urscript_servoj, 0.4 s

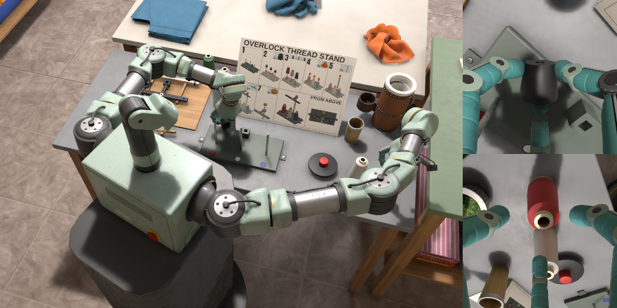R joints 98 54 -104 58 -115 104 15, 561 -513 146, 0 0 -100, -71 70 0, 65, tips 0 -41 146, 35 20 147, -35 20 147. L joints 84 20 -97 95 -138 111 40, 501 96 56, 5 19 -98, 100 -2 5, 32, tips 0 23 147, 22 -12 146, -20 -12 146. Torso joints 289. Base. Camera -373 -507 1321, 49 32 -81, 54 -84 -1
servoj([1.7115, 0.9441, -1.8130, 1.0062, -2.0023, 1.8156, 0.2582]) # right
rq_move(138) # right
set_thumb([0.000, -0.041, 0.146]) # right
set_index([0.035, 0.020, 0.147]) # right
set_middle([-0.035, 0.020, 0.147]) # right
servoj([1.4732, 0.3445, -1.6981, 1.6668, -2.4095, 1.9450, 0.6923]) # left
rq_move(198) # left
set_thumb([0.000, 0.023, 0.147]) # left
set_index([0.022, -0.012, 0.146]) # left
set_middle([-0.020, -0.012, 0.146]) # left
set_torso([0.289])
set_base([0.000, 0.000, 0.0000])

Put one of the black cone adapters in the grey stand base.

rq_move(137) # right
servoj([1.4375, 0.3647, -1.6518, 1.6927, -2.4348, 1.9809, 0.8895]) # left
rq_move(225) # left
set_thumb([0.000, 0.016, 0.144]) # left
set_index([0.013, -0.006, 0.142]) # left
set_middle([-0.012, -0.007, 0.143]) # left
set_base([0.000, 0.000, -0.0002])
